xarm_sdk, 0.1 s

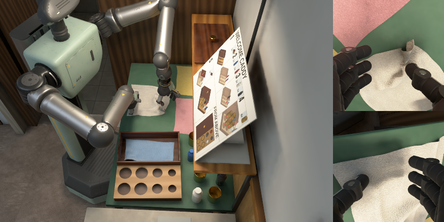R 277 135 836, -21 46 -86, -34 79 51, 55, tips 0 -37 145, 23 36 146, 0 36 147, -23 35 147. L 450 211 882, 0 12 -99, -32 -94 -11, 47, tips 0 33 145, 23 -32 147, 0 -32 147, -23 -31 146. Base. Camera 908 -696 2065, -28 55 -78, 89 45 0
right.set_servo_cartesian([277.2, 134.6, 836.2, 149.5, -0.3, -156.7])
right.set_gripper_position(369)
right.move_thumb(0.0, -36.8, 144.9)
right.move_index(23.0, 35.6, 146.4)
right.move_middle(0.0, 35.5, 146.7)
right.move_ring(-23.0, 35.4, 146.7)
left.set_servo_cartesian([450.4, 210.9, 881.6, -173.5, 2.2, -18.8])
left.set_gripper_position(315)
left.move_thumb(0.0, 32.8, 144.7)
left.move_index(23.0, -31.6, 146.6)
left.move_middle(0.0, -31.5, 146.6)
left.move_ring(-23.0, -31.3, 146.4)
base.move(0.0, 0.0, 0.0)

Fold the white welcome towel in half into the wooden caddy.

right.set_servo_cartesian([275.2, 133.9, 833.8, 149.4, -0.7, -156.8])
right.set_gripper_position(403)
right.move_thumb(0.0, -41.1, 145.4)
right.move_index(23.0, 35.5, 146.0)
right.move_middle(0.0, 35.4, 146.4)
right.move_ring(-23.0, 36.1, 146.7)
left.set_servo_cartesian([452.0, 205.5, 879.7, -174.7, 2.3, -19.8])
left.set_gripper_position(320)
left.move_thumb(0.0, 32.8, 144.8)
left.move_index(23.0, -31.4, 146.6)
left.move_middle(0.0, -31.1, 146.8)
left.move_ring(-23.0, -31.6, 146.5)
